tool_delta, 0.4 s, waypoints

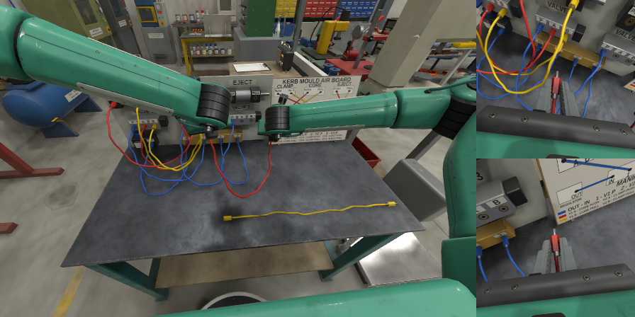R 135 407 563, 11 71 69, 99 -1 -15, 15. L -102 314 455, -24 71 66, 94 1 33, 15. Base. Head -6 44. Camera 1364, 0 70 72, 100 0 0

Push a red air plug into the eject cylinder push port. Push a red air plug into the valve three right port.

R524428523519500482485 L544531525481500519485 B500500500
